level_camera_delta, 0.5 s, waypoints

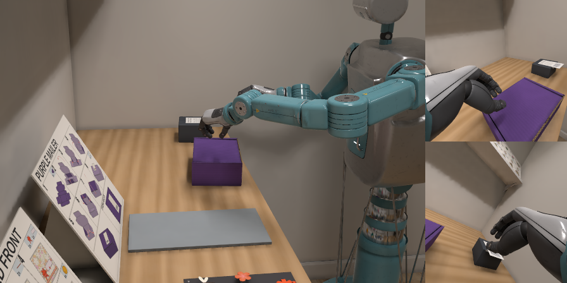R 118 464 1767, -73 68 0, -66 -71 26, 18, tips 15 30 125, 21 63 126, 4 63 125. L 20 465 1446, 5 81 59, 95 14 -28, 18, tips 15 -30 125, 21 -63 125, 4 -64 125. Base. Camera 627, 1 32 95, 100 -2 0

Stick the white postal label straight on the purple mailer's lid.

R499501499500500500501t500499500i500499500m500500500 L499501499500500500501t500499500i500500500m500500500 B499500493
